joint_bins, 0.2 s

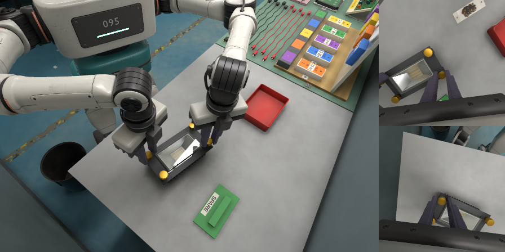R joints 104 19 -92 78 -77 95 -145, 507 -72 75, 0 1 -100, -43 90 0, 30. L joints 104 17 -93 65 -78 96 -144, 555 101 73, 0 0 -100, 22 97 0, 21. Torso joints 201. Base. Camera 763 -142 613, -43 34 -84, 53 85 7

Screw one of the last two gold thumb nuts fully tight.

127 128 129 128 128 128 116 0 127 129 129 129 127 128 116 72 128 128 128 128
